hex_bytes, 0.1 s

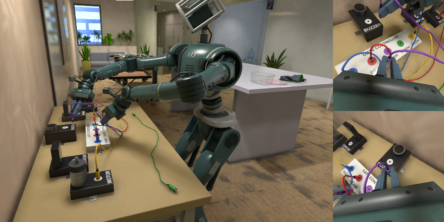R -424 350 992, -24 70 -67, -94 0 34, 11. L -275 377 965, -64 70 32, 44 0 90, 12. Base. Camera 460, 1 32 95, 100 -2 0

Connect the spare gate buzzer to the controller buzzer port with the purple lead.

815809816800800800FED8127FB813800800800FFF800800800
